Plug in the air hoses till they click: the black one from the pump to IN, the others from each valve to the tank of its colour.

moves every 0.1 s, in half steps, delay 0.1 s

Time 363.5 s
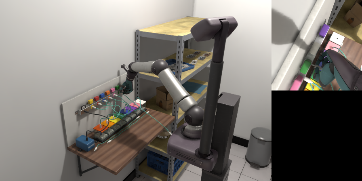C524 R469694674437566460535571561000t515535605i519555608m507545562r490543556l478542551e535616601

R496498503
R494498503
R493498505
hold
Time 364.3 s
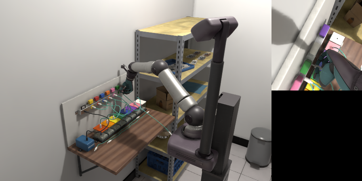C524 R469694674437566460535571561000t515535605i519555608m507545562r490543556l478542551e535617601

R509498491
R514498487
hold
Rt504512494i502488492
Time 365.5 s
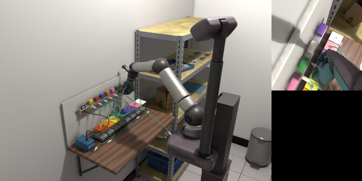C524 R471694673437566460535571561001t519535606i519555608m507545562r490543556l478542551e536614599

R503500499501484498500
R502500501501484498500
R501500503501486498500
R496500503
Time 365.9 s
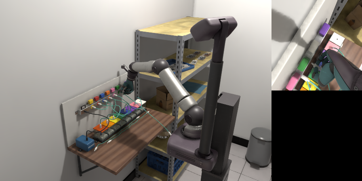C524 R471694673440567455531570564001t519535606i519555608m507545562r490543556l478542551e536615601

R494498503
R494498503
R491498504
R493498505
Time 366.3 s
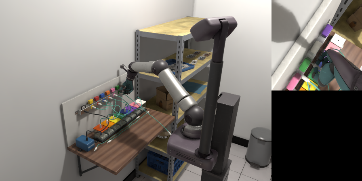C524 R470694673442567454529570565001t519534606i519555608m507545562r490543556l478542551e536617602

hold
hold
Rt501509496i502491495
Rt501511495i502490494
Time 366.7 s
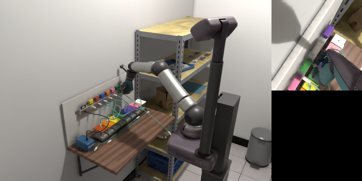C524 R470694674442567454529570565001t519534606i519555608m507545562r490543556l478542551e536618602

Rt502513494i503488493
Rt502514493i503487491
R498498499t503516491i504485489
R495498502
R492498502t503517491i504484489
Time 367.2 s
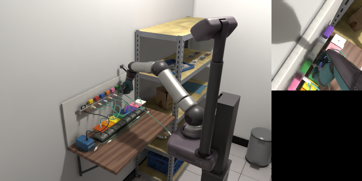C524 R469694674442567454529570565000t519535606i519555608m507545562r490543556l478542551e536618603

hold
hold
hold
hold
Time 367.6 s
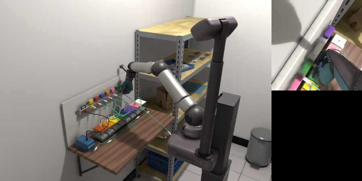C524 R469694674442567454530570565000t518535606i519556608m507545562r490543556l478542551e535619603

hold
R497494501499510502500t503520488i505481486
R496494503497516501500i505480486
R493492505498516499500i505480485
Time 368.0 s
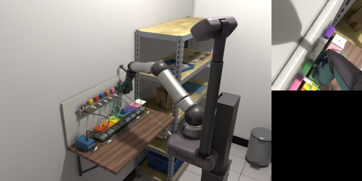C524 R469694674442567454530570565000t518535606i519556608m507545562r490543556l478542551e535619603

R489492508
R485490510t504520487
R481488513502502501500
R479488513
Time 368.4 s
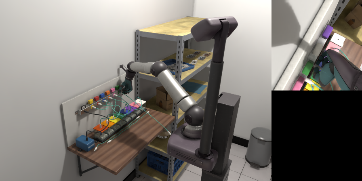C524 R468694675439567457535571562000t517536606i519556608m507545562r490543556l478542551e534620603

R477486512t504520487i505480485
hold
R483488509
R484488507
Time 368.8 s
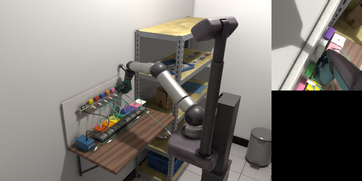C524 R467694676439567458535571561000t515536606i518556609m507545562r490543556l478542551e533622604

hold
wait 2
R496488500
R504488493
R507488492
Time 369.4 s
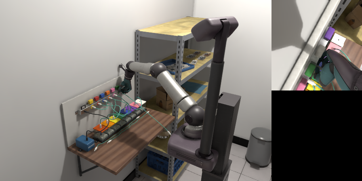C524 R467694676439567458536571561000t514536606i518556609m507545562r490543556l478542551e533622604

hold
hold
hold
hold
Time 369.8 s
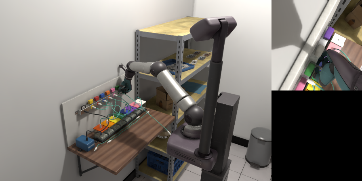C524 R467693676439567458535571562000t516536606i518556609m507545562r490543556l478542551e534620603

hold
Rt503515490i504483488
Rt501505497i501494497
Rt500499500i500501500
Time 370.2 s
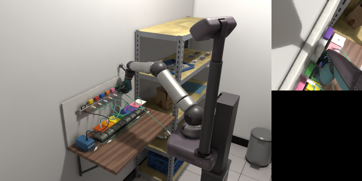C524 R467693676439567458535571562000t516536606i518556609m507545562r490543556l478542551e534619602

Rt500496500i500503500
Rt500494501i500504499
Rt500495500i499505497m500499505r500498504l500499504
Rt501497500m500499506l500499503
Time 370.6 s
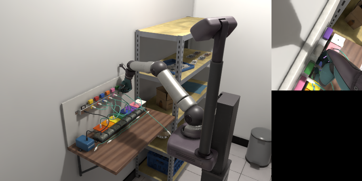C524 R467692675439567458534571562005t516533606i518561610m507545562r490543556l478542551e534619602

Rt501499500m499501507r500498507l501498505
Ri500499500m499500506r500500504l500500503
Rm500500505r500500504l500501503
R504500497500502500500m500500502r500500502l500500502
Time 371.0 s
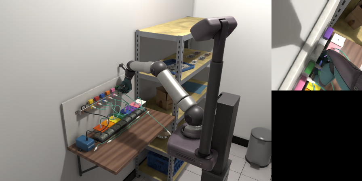C524 R467692675439567458534570562009t517531606i518565608m506545570r490541562l478540556e534619602

R512502491498504499500m500500502r500500502
R522504485496506495500r500500502
R530504480495508493500l500500501
R532504479495510493500m500500501r500499501
